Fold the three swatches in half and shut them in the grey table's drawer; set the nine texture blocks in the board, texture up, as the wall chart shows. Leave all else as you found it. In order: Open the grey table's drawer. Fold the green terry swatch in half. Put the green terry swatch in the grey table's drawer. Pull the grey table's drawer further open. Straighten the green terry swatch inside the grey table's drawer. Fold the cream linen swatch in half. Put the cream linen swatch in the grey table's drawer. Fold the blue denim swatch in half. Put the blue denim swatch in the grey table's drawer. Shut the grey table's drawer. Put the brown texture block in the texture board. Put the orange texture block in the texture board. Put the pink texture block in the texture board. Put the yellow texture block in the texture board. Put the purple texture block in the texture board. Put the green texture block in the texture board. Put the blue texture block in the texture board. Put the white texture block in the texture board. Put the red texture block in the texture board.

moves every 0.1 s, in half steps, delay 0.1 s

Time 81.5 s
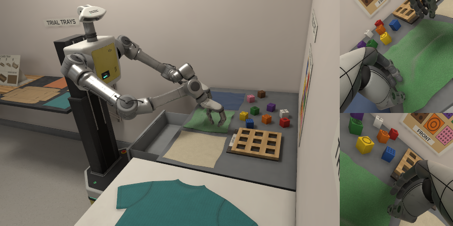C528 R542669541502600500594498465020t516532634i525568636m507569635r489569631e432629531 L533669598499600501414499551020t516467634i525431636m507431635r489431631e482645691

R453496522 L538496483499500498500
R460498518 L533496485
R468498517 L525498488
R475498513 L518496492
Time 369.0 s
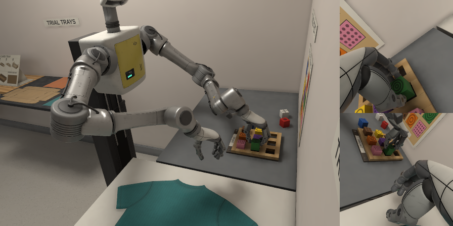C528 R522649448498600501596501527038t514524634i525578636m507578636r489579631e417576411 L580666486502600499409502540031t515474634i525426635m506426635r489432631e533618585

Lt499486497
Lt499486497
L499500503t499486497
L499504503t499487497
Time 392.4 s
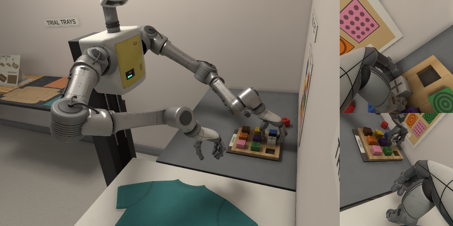C528 R522649448498600501596501527038t514524634i525578636m507578636r489579631e417576411 L601671494502600499408502538046t514480634i526418635m507417635r489423631e536614585

hold
Lr500498500
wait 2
L499492503
L499480503
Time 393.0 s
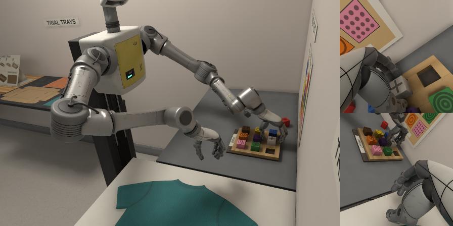C528 R522649448498600501596501527038t514524634i525578636m507578636r489579631e417576411 L601671494502600499408502538050t513482634i525417635m506416636r489416631e536614585

L500466504
L500454504
L507454515500496500500
L519466531500488500500
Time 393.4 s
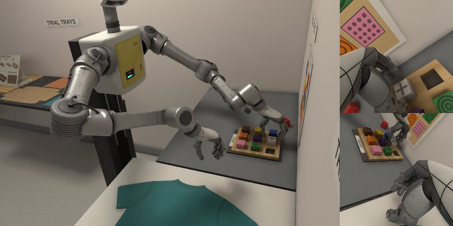C528 R522649448498600501596501527038t514524634i525578636m507578636r489579631e417576411 L601663495503600499407503538050t513482634i525417635m506416636r489416631e539612587

L530480548500482500500
L538490555500478500500e510492517
L541496561500474500500e509492516
L544498563500474500500
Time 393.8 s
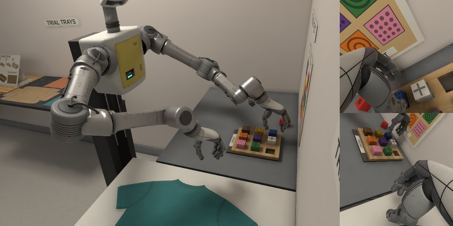C528 R522649448498600501596501527038t514524634i525578636m507578636r489579631e417576411 L607660503503600500404503527050t513482634i525417635m506416636r489416631e540611591

L542498562500474500500
L542498562500474500500
L542500562500474500500
L542500562500476500500
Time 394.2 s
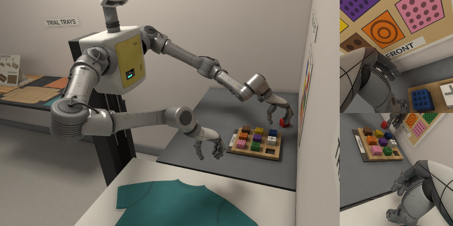C528 R522649448498600501596501527038t514524634i525578636m507578636r489579631e417576411 L616660515502600500400502508050t513482634i525417635m506416636r489416631e542610594

L542498562499476498500
L542496562501474497500
L541500561502474499500e507484497
L538504555500476500500
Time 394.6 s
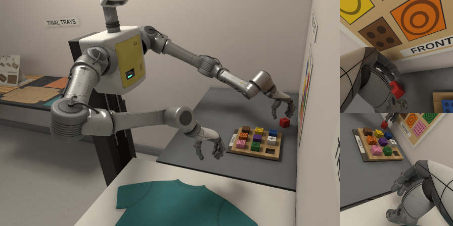C528 R522649448498600501596501527038t514524634i525578636m507578636r489579631e417576411 L625660528503600500401503490050t513482634i525417635m506416636r489416631e542610597

L531514545500482500500
L518530529500490500500
L506540513
L500542504499498498500
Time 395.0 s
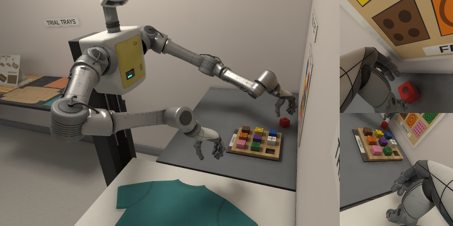C528 R522649448498600501596501527038t514524634i525578636m507578636r489579631e417576411 L632664537502600500403502477050t513482634i525417635m506416636r489416631e543608596

L499534503
L499526503
L499514503
L497504503
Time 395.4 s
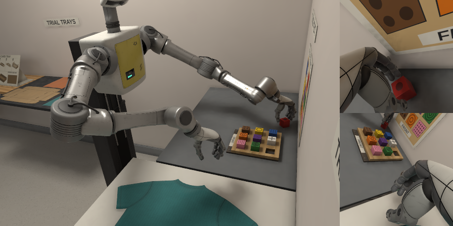C528 R522649448498600501596501527038t514524634i525578636m507578636r489579631e417576411 L632672537503600500403503476050t513482634i525417635m506416636r489416631e541611593

hold
hold
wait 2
L500498500t500498500i500502500m500502500r500502500
L502498499t501495500i500505500m500506500r500505500
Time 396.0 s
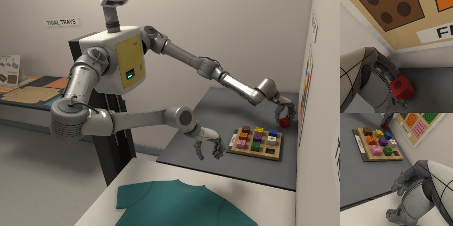C528 R522649448498600501596501527038t514524634i525578636m507578636r489579631e417576411 L632672537503600500403503476050t513482634i525417635m506416636r489416631e541611593

Lt501492500i500508500m500509500r500508500
Lt502490501i500510500m500510500r500510500
Lt501491501i500505500m500506500r500505500
Lt500501500i500501500m500501500r500505500
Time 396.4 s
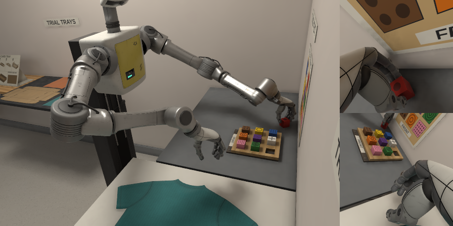C528 R522649448498600501596501527038t514524634i525578636m507578636r489579631e417576411 L633672537503600500403503476033t514475635i525425636m506425636r489426631e541610592

Lt500492497i499505498m500503498r500505500
Lt501483495i499510497m500506497
Lt502477493i499512496m500507497
Lt502478494i499512497
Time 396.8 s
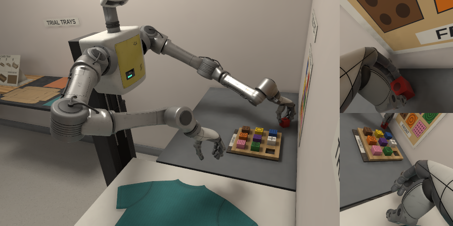C528 R522649448498600501596501527038t514524634i525578636m507578636r489579631e417576411 L633672537503600500403503476032t515474634i525426635m506426635r489431631e541611592

Lt502478494i499513497m500508498r500501500
Lt502479494
Lt501479494
Lt502478494
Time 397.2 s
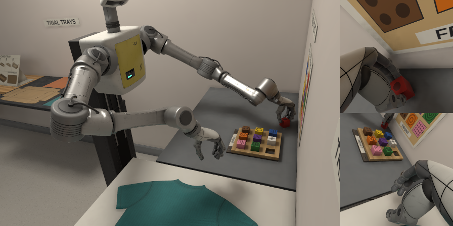C528 R522649448498600501596501527038t514524634i525578636m507578636r489579631e417576411 L633672537503600500403503476031t515473634i525426635m507426635r489432631e541611592

Lt502478494
Lt502478494
Lt502478494
Lt502478494
Lt502478494
Lt502478494
L497490503t502478494
L497476503t502478494
L497460503t502478494
